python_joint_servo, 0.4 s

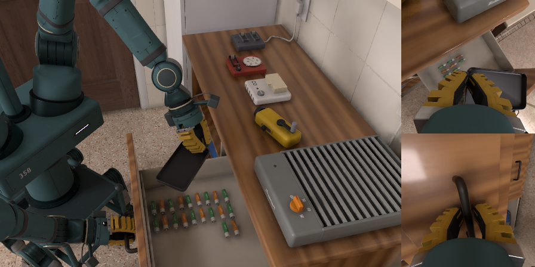R joints 20 67 2 123 129 62 62, 501 -63 100, 66 67 -34, -24 -24 -94, 22. L joints -44 39 -48 113 47 12 146, 601 131 321, 51 -7 -86, 5 -99 11, 0. Torso joints 13. Camera 936 -397 944, -39 62 -68, 85 53 0
right.servo_j([0.341, 1.175, 0.032, 2.149, 2.260, 1.077, 1.091])
right.gripper.move(0.022)
left.servo_j([-0.773, 0.679, -0.836, 1.973, 0.824, 0.218, 2.551])
left.gripper.move(0.000)
torso.move(0.013)

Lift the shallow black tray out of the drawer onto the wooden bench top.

right.servo_j([0.339, 1.173, 0.033, 2.150, 2.262, 1.075, 1.090])
right.gripper.move(0.020)
left.servo_j([-1.014, 0.633, -1.234, 2.069, 0.804, 0.326, 2.672])
